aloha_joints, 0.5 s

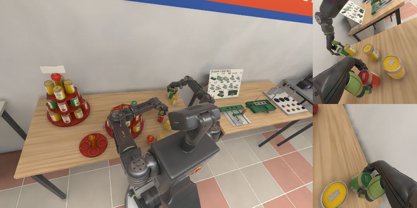R joints 76 49 -74 41 106 -58 -47, 630 -449 68, 0 0 -100, 87 49 0, 46, tips 15 15 124, 24 76 125, 6 76 125, -10 40 62, -21 40 55. L joints 81 -1 -92 82 75 -51 11, 418 -201 74, 0 1 -100, -26 97 1, 45, tips 15 -15 124, 24 -75 125, 6 -75 125, -10 -40 61, -21 -39 55. Torso joints 360. Base. Camera -124 352 972, 53 -46 -71, -50 -85 17
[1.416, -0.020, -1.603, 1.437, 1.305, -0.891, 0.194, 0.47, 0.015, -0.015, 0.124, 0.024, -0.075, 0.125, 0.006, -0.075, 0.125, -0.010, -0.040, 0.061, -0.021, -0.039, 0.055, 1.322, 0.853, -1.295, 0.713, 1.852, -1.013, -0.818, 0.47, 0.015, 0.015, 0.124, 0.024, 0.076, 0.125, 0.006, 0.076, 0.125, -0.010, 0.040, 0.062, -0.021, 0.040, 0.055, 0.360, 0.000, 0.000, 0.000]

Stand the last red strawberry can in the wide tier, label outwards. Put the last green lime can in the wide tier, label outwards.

[1.475, -0.008, -1.557, 1.473, 1.327, -0.953, 0.248, 0.31, 0.016, -0.022, 0.123, 0.024, -0.072, 0.125, 0.006, -0.071, 0.124, -0.010, -0.041, 0.058, -0.021, -0.040, 0.053, 1.322, 0.854, -1.296, 0.716, 1.851, -1.012, -0.816, 0.32, 0.015, 0.022, 0.123, 0.024, 0.073, 0.125, 0.006, 0.072, 0.124, -0.010, 0.041, 0.058, -0.021, 0.040, 0.053, 0.360, 0.000, 0.000, 0.000]
